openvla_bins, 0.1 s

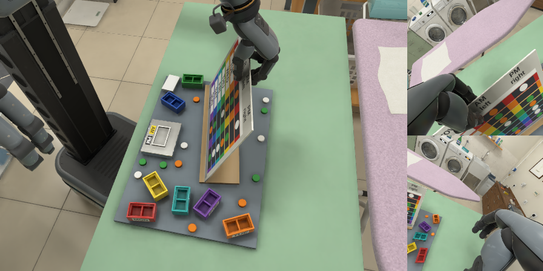R -218 -2 351, 2 55 83, 86 42 -30, 72, tips 17 2 123, 28 91 125, 6 91 125, -13 40 67. L 81 -121 639, -28 51 81, -96 -23 -18, 2, tips 17 -38 124, 25 -58 124, 6 -55 125, -13 -40 66. Base. Camera 674, -2 -55 -83

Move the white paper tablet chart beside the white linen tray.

132 130 133 128 130 131 193 128 128 128 128 128 128 128 128 128 128 128 128 127 128 128 128 129 127 0 130 117 123 128 134 126 128 133 125 128 128 126 128 128 128
